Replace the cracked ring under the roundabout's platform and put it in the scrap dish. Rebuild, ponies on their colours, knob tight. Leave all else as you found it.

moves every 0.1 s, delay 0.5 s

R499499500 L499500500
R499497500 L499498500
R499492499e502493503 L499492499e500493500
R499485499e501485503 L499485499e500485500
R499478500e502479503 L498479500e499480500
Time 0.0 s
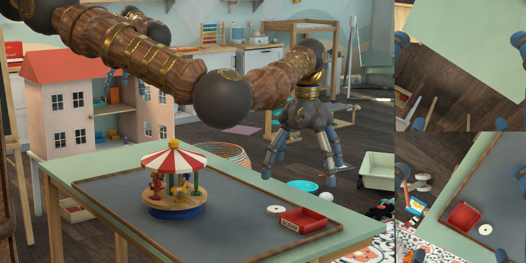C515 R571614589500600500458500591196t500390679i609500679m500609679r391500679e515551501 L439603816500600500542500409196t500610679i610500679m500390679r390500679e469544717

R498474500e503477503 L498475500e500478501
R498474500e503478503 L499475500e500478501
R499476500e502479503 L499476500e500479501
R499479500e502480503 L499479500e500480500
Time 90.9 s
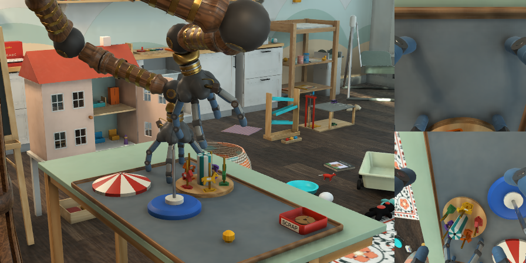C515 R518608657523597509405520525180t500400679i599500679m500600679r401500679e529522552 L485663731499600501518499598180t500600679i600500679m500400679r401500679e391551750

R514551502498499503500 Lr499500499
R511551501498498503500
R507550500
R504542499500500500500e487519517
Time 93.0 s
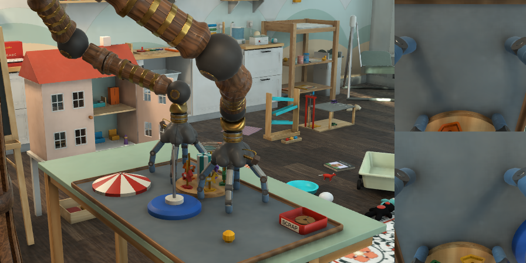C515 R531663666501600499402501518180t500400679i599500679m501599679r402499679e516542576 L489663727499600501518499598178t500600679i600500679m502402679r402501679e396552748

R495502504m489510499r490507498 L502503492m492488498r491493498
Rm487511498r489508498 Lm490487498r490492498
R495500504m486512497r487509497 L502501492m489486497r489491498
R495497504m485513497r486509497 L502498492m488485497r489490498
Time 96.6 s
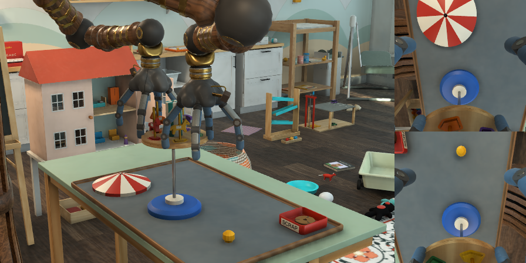C515 R508607620503600497402503518184t500400679i599500679m502603678r398498678e525516522 L468607679497600504518496598183t500600679i600500679m503398678r398503678e401544753

R489508507m467496496r506530498 L501507492497500499500
R490509507 L501508492m465504497r507470498
R491509507m466495497r507531498 L502508492m465505497
R491509507m466495497 L502509492m465506497r507469498
R492509507m465494497r508532497 L503509492
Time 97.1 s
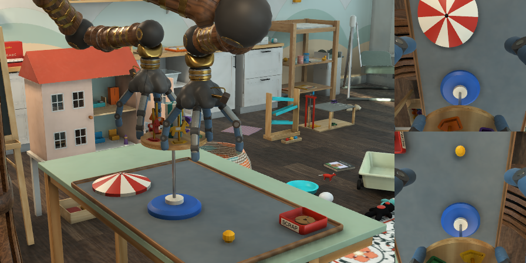C515 R507609620502600496402502518184t500400679i599500679m502603678r398498678e525517522 L467609678496600504518497598183t500600679i600500679m503398678r398502678e400545753

R492510507 L503509492m465507497r508469498
R492512506m465493497 L502512492r508468498
R492519506r508533498 L503520492m464508498
R492527507500500501500m465492498 L503528492500500501500r508467498
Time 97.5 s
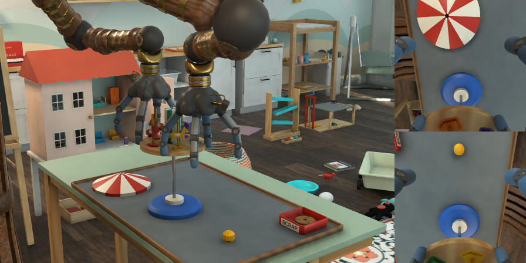C515 R507614620501600496402502518183t500400679i599500679m503603678r398498678e524520523 L467614679496600504518497598183t500600679i600500679m503397678r399502678e399546753

R492535507r507534498 L503535492m464507498
R491542507 L503543491
R491540508m466492498 L504540490m465508498r508467498
R490536508m465492498 L503536490m464509498
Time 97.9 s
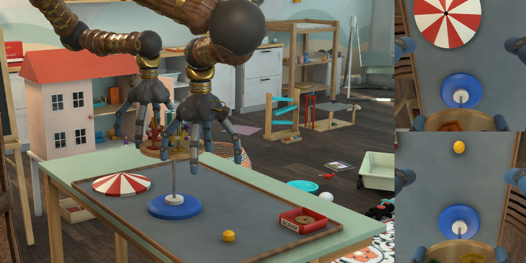C515 R507618620500600499402500518182t500400679i599500679m503601678r400498678e523522521 L466618679498600501518499598182t500600679i600500679m503399678r400502678e396546753

R490533507m465491498r508533498 L502533490
R490528507m465490498 L502528490e504514487
R491522508 L502522490m465510497
R491516508m466489498 L503515490
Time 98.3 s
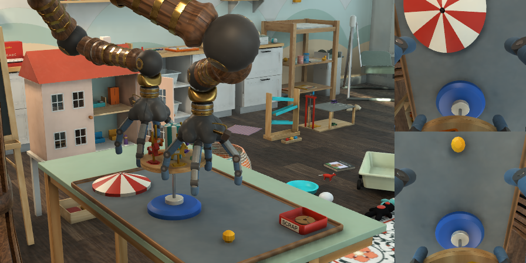C515 R508635620499600498402499518183t500400679i599500679m502602678r400500678e520530523 L467635679496600501518499598183t500600679i600500679m503398678r400501679e395551750

R491510508 L503510490m465511498
R491506508m466488498r510532499 L503507490
R492504506 L501504492
R495501502r511531499 L499500496m465511498
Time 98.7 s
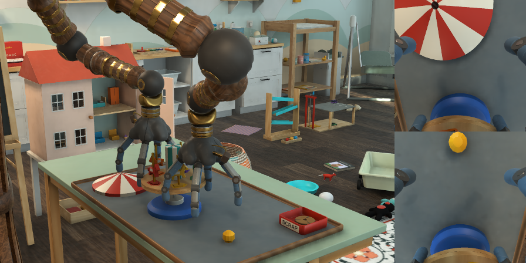C515 R507649619500600497402500519183t500400679i599500679m502602678r398501678e517537526 L466648679496600502517498598182t500600679i600500679m503398679r400500679e394555746

R497498498m466488498r513530499 L497498500
R499497495 L495497502r509473498
R501497494r515527499 L494497504m472511498r511478499
R502497494m474488498r515521500 L494497505m479511499r512482500
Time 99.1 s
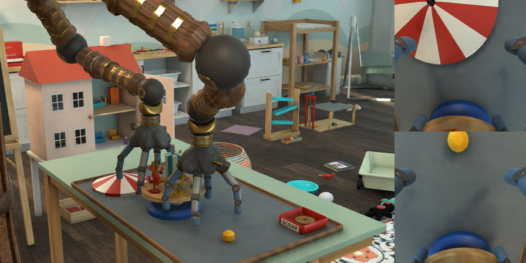C515 R508653619500600498402501519182t500400679i599500679m502601678r397502678e516538527 L466653680496600502517498599181t500600679i600500679m501399679r400498679e394556745

R501498495m480488498r514515500 L496497504m484511499r512487500
R499498499m487495498r507507499 L498498500m494504499r505494500
Rm494498499r503502500 Lm498501500r502498500
Rm498501500r500499500 Lm501499500r499501500
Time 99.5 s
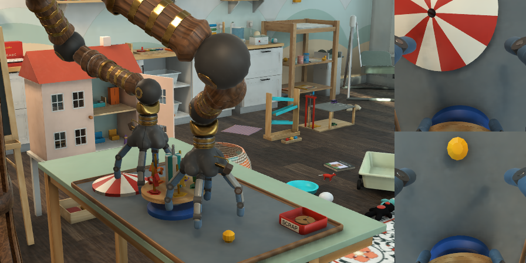C515 R510653616500600498402500518181t500400679i599500679m487600678r398513678e516537524 L463653683496600502518498598181t500600679i600500679m487400678r398486677e391554748

Rm500502500r497497500 Lm503497500r498503500
Rm502504500r496496500 Lm504496500r496504500
Rm504506499r494494499 Lm506494500r495505500
Rm506507499r493494499 Lm506494499r494505499
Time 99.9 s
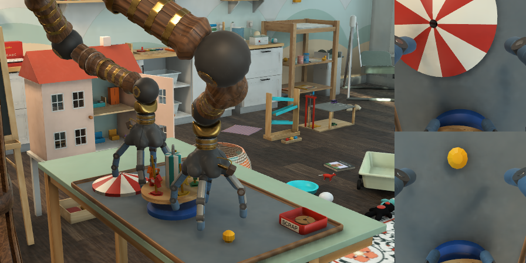C515 R511653614500600498402500517172t500400679i599500679m476591678r410521679e516536522 L462652684496600502518498598172t500600679i600500679m478408678r408480679e390553749

Rm506507499r494491499 Lm512496500r495509499
Rm510504500r496490500 Lm510498500r497510500
Rm511502500r498490500 Lm511499500r499510500
Rm511500501r499493500
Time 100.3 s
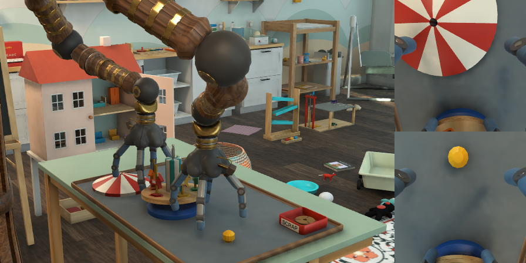C515 R510653614500600498402500517174t500400679i599500679m481594679r407516679e516536523 L462652684496600502518499598176t500600679i600500679m483405679r405485679e390553749

Rm508500500
Lr500501500
Rm502500500
hold
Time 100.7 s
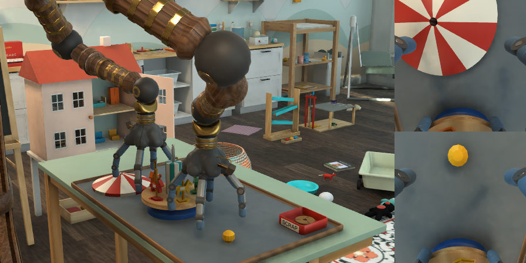C515 R510652614500600498402500518180t500400679i599500679m492600678r401504679e516536522 L462652684497600502518499598180t500600679i600500679m496401679r400496679e390553749

R499499499t500505500i496500500m500495500r505500500 L499498500t500504500i504500500m500496500r496501500
R500497498t500511500i490500500m500489500r510500500 L498495501t500509500i510500500m500490500r490501500
R502495496t500511500i488500500m500488500r512500500 L497491503t500511498i514500497m500486497r486500497
R504493493t500508500i488500500m500487500r512500500 L494485506t500510497i511500497m500489497r489500497
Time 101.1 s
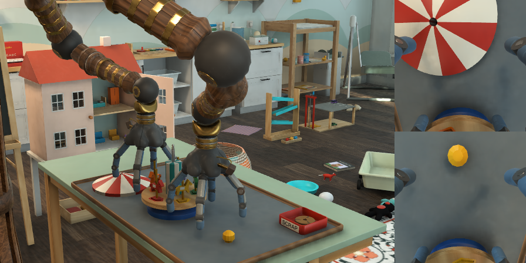C515 R510652614499600498402500518180t500400679i599500679m500600679r401500679e516536522 L462652684497600502518499598180t500600679i600500679m500401679r401499679e389553749

R506491490t500505500i488500500m500487500r512500500 L488483510t500507497
R510491485t500504500i488500500m500487500r512500500 L479488515499500499500
R513494481t500506500i488500500m500487500r512500500 L472495518
R514500479501500500500t500508500i488500500m500487500r512500500 L468498519499499499500
R516503478t500509500i488500500m500488500r512500500 L468501519e465487509
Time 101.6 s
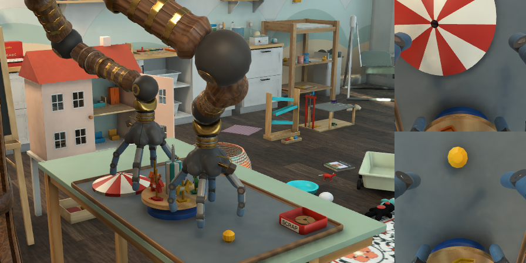C515 R511651613499600498402500518159t500411679i589500679m500589679r411500679e516534520 L461649685497600502518499598196t500610678i611500677m500389677r389500677e388551751

R515504479t500509500i488500500m500488500r512500500 L471507517500500499500
R513504481t500509500i488500500m500488500r512500500 L477513513
R511504485501500499500t500511500i488500500m500488500r512500500 L488519507
R509502489t500512500i488500500m500488500r512500500 L496520503500500500500
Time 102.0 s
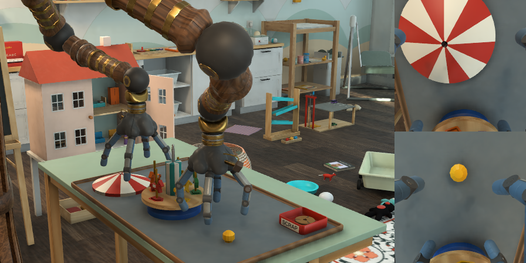C515 R516648607500600499402500518136t500417679i575500679m500573679r426500679e516530514 L452645692498600501518499598196t500616675i615500676m500385676r385500676e375544757

R505501493t500512500i488500500m500488500r512500500 L499514500
R502500496t500512500i488500500m500488500r512500500 L500508499
R500500498t500512500i488500500m500488500r512500500 L499503499
Rt500512500i487500500m500488500r512500500
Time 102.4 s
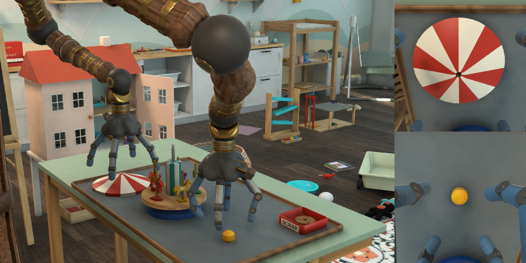C515 R523650598500600499402500518110t500429679i560500679m500558679r440500679e514527508 L441649699500600501518499598196t500616675i615500676m500385676r385500676e365541758

Rt500512500i493500500m500495500r510500500
Rt500512500i494500500m500495500r505500500
Rt500512500i496500500r504500500
Rt500503499i492500498m500492498r507500498
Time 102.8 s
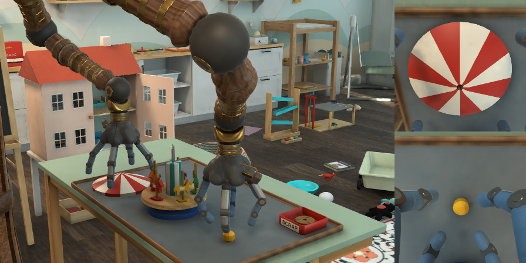C515 R525651595500600500402500518080t500445679i546500679m500544679r455500679e514527507 L441655699500600500518500598196t500616675i615500676m500385676r385500676e366543757

Rt500501500i498500500m500499500r501500500
Rt500503499i497500499m500498499r502500499 L499501500t500498502i498500501m500501501r502500501
Rt500509498i492500497m500492497r508500497 L499505500t500494503i493500503m500507503r507500503
Rt500503500i502500500m500501500r499500500 L499510500t500498501i499500500m500501500r501500500
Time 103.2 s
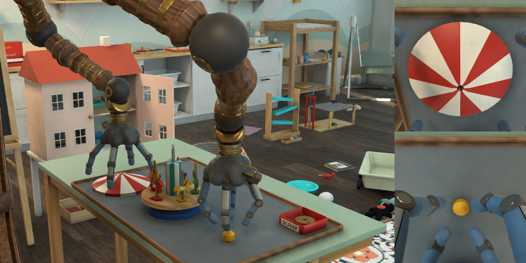C515 R525651595500600500402500518055t500460679i536500679m500535679r465500679e514527507 L440655699500600500518500598196t500616675i615500676m500385676r385500676e366543757

Rm500503501r497500501 L499515500i500499500m500501500r499500500
L499516500i502500499m500498499r498500499e501509494
L499513500i501500500m500499500
L499508500t500496502i497500502m500502502r504500502
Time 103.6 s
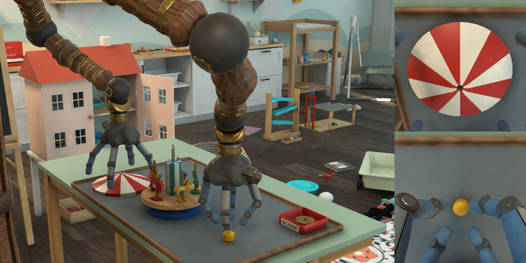C515 R525651595500600500402500518047t500465678i531500678m500531678r469500678e514527507 L440656699500600501518500598196t500615676i614500676m500385676r386500676e366543757

L499503500t500491502i492500502m500508502r509500502
Lt500487502i488500502m500512502r510500502
Li493500501m500511501r508500501
L499501500t500504500i499500501r506500501
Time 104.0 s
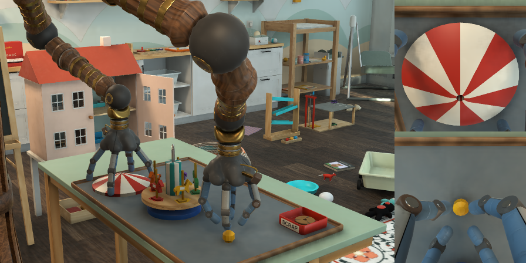C515 R525651595500600500402500518046t500467679i533500678m500532678r468500678e514527507 L440662699500600500517500598196t500613677i613500677m500387677r387500677e366546755

Lt500499502i492500503m500508503r508500503
Lt500491503i481500504m500518505r518500504
Lt500482504i471500505m500528506r528500505
Li471500505m500529505r529500505
